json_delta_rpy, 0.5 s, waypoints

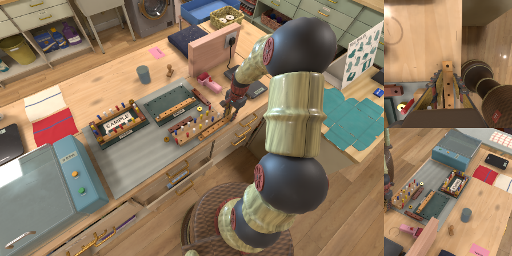R 529 -146 36, 0 0 -100, -91 -41 0, 25. Camera 43 175 839, 49 -11 -86, -22 -97 0

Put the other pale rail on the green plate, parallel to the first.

{"arm": {"position": {"x": 6.0, "y": 5.7, "z": 75.5}, "grip": 0.12}}
